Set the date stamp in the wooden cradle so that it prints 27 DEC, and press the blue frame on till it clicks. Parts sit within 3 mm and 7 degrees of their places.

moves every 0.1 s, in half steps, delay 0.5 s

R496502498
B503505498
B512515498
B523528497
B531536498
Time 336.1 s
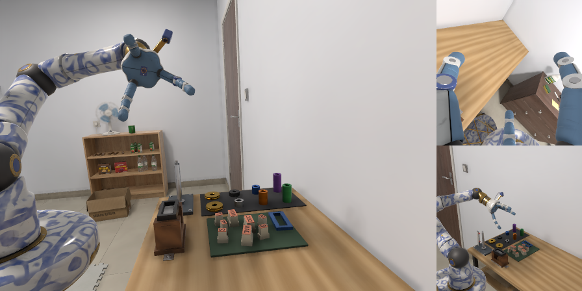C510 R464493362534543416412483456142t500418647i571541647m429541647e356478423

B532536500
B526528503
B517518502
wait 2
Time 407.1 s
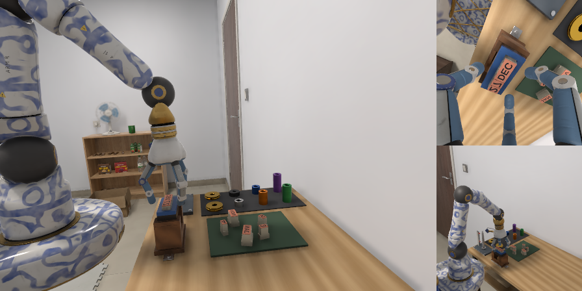C510 R465557385504600500599496512080t500442647i537522646m463521647e400444371

R538436505502500472500t500504500
R548450505505500464500t500505500
R552462504505500462500t500505500
R552464504505500462500t500505500
R552464506503500462500
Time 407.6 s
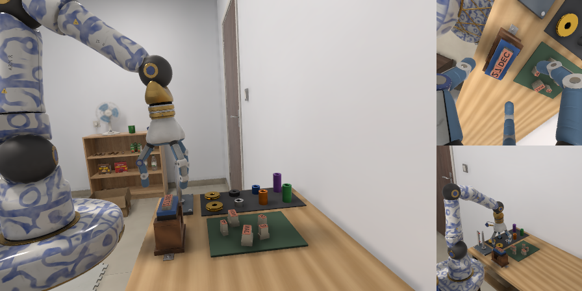C510 R467542386509600501599491512101t500436647i548528646m452528647e387444392

R552466506503500462500
R552468504505500462500e486500499
R550470504505500462500
R538476505502500470500
R526482504501500480500
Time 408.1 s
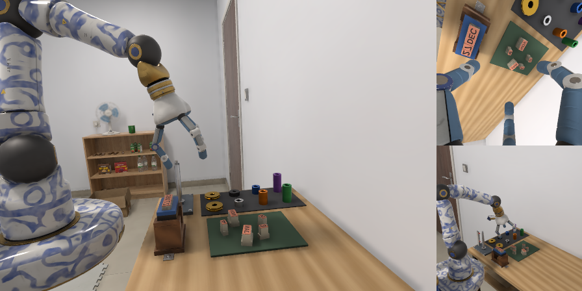C510 R481530387539592504591461511097t500443647i548528646m452528647e380445397

R514492501501500490500
R504498500
hold
hold
R500500500
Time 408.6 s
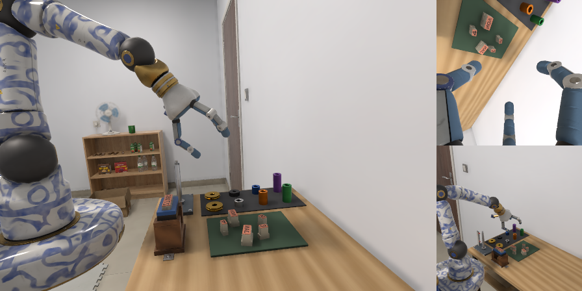C510 R493522389564576507576435509096t500444647i548528646m452528647e378445395

hold
hold
hold
hold
hold
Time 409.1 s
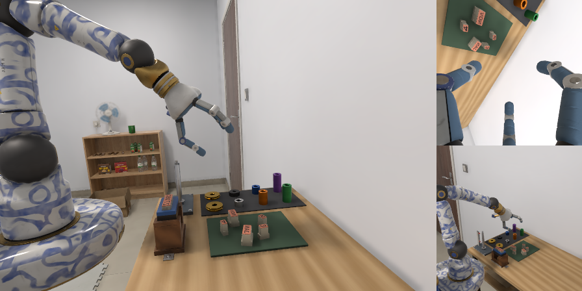C510 R494521389567574507574433509096t500444647i548528646m452528647e378445395

hold
hold
hold
hold
hold
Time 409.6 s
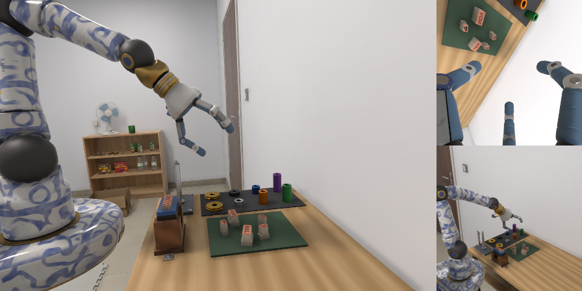C510 R494521389567574507574433509096t500444647i548528646m452528647e378445395

done
